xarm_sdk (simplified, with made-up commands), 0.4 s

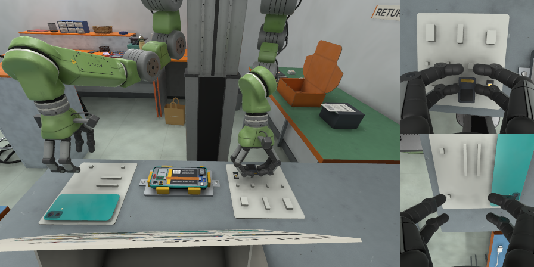R 476 -394 83, 0 0 -100, 100 0 0, 64, tips 18 -40 142, 18 40 142, -18 40 142, -18 -40 142. L 479 99 36, 34 8 -94, 3 -100 -7, 12, tips 18 15 128, 18 -13 127, -18 -20 130, -18 20 130. Base. Camera 861 -71 440, -82 2 -57, 0 100 3
right.set_servo_cartesian([476.2, -393.6, 83.4, 180.0, -0.1, 90.2])
right.set_gripper_position(433)
right.move_thumb(18.4, -40.0, 142.3)
right.move_index(18.4, 40.2, 141.9)
right.move_middle(-18.4, 40.2, 141.8)
right.move_ring(-18.4, -40.4, 142.1)
left.set_servo_cartesian([478.9, 98.8, 36.2, -175.7, -19.9, 0.2])
left.set_gripper_position(83)
left.move_thumb(18.4, 15.1, 128.4)
left.move_index(18.4, -13.1, 126.9)
left.move_middle(-18.4, -19.5, 129.7)
left.move_ring(-18.4, 19.5, 129.6)
base.move(0.0, 0.0, 0.0)

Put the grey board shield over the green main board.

right.set_servo_cartesian([476.2, -393.5, 83.4, 180.0, -0.1, 90.2])
right.set_gripper_position(435)
right.move_thumb(18.4, -39.9, 142.0)
right.move_index(18.4, 40.0, 141.9)
right.move_middle(-18.4, 40.0, 141.9)
right.move_ring(-18.4, -40.7, 142.2)
left.set_servo_cartesian([480.7, 78.0, 48.3, -175.7, -19.9, 0.2])
left.set_gripper_position(81)
left.move_thumb(18.4, 15.9, 128.5)
left.move_index(18.4, -13.8, 127.1)
left.move_middle(-18.4, -12.8, 126.9)
left.move_ring(-18.4, 13.5, 127.2)
